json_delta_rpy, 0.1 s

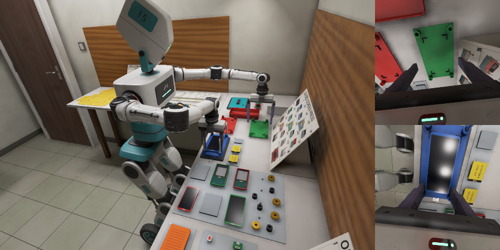R 394 -37 848, 0 0 -100, 100 -1 0, 79. L 609 277 861, 0 -26 -97, 100 1 0, 122. Base. Camera 632 -896 1516, -34 80 -50, 93 35 -9

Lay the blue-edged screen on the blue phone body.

{"right": {"grip": 0.65}}
